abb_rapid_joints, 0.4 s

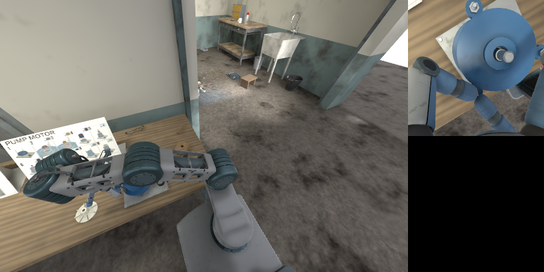R joints 7 -89 53 50 74 82 173, 390 380 134, 12 -19 -98, -96 -27 -6, 2, tips 0 -11 128, 126 0 136, 0 10 128, -126 0 136. Torso joints 580. Base. Camera 12 132 731, 62 -27 -74, -39 -92 0
MoveAbsJ [7.3,-89.3,52.5,49.7,74.2,81.6,173.2], vmax, fine, tool0;
g_MoveTo 1.9;
Set_thumb [0.0,-10.5,127.9];
Set_index [126.5,0.0,135.5];
Set_middle [0.0,10.4,127.6];
Set_ring [-125.8,0.0,136.2];
Set_torso [579.9];
Set_base [0.0,0.0,0.0];

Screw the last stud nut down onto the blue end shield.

MoveAbsJ [7.2,-89.2,52.7,49.6,74.1,81.5,172.9], vmax, fine, tool0;
g_MoveTo 11.8;
Set_thumb [0.0,-15.5,127.9];
Set_index [126.7,0.0,135.4];
Set_middle [0.0,15.4,127.6];
Set_ring [-126.1,0.0,135.9];
